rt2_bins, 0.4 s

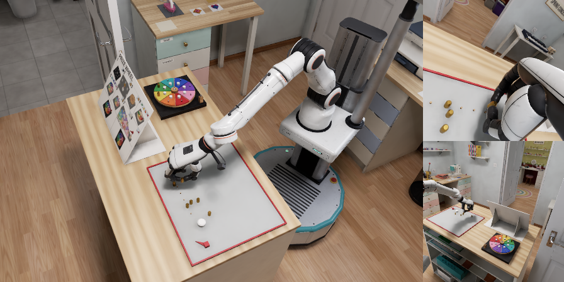R 771 -195 72, 6 -5 -100, 73 -68 8, 0, tips 24 50 154, 26 78 156, 9 63 89, -14 59 80, -31 59 72. Base. Camera 1360 394 1267, -52 -40 -75, -65 75 5

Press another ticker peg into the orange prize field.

0 80 69 132 129 128 83 255 128 128 128 128 128 128 128 129 128 127 129 127 128 128 128 128 128 128
